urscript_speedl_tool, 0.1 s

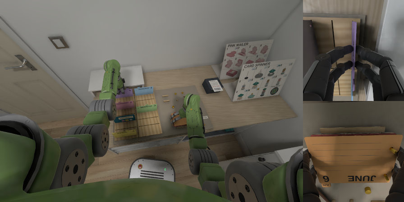R 229 823 341, 1 100 -1, -99 1 -16, 126, tips 18 -81 142, 18 83 140, -18 83 141, -18 -82 141. L -233 757 540, 0 100 0, -16 0 99, 1, tips 18 9 146, 18 -8 147, -18 -8 147, -18 9 146. Base. Camera 854, 0 86 51, 100 0 0

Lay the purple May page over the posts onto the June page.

speedl(in_tool([-0.002, 0.002, 0.007, 0.00, 0.00, 0.00]), a=5) # right
rq_move(0) # right
set_thumb([0.000, -0.045, -0.015]) # right
set_index([0.000, 0.052, -0.020]) # right
set_middle([0.000, 0.077, -0.030]) # right
set_ring([0.000, -0.085, -0.029]) # right
speedl(in_tool([0.000, 0.000, 0.000, 0.00, 0.00, 0.00]), a=5) # left
rq_move(254) # left
set_thumb([0.000, 0.000, 0.000]) # left
set_index([0.000, 0.000, 0.000]) # left
set_middle([0.000, 0.000, 0.000]) # left
set_ring([0.000, 0.010, -0.004]) # left
set_base([0.000, 0.000, 0.00])
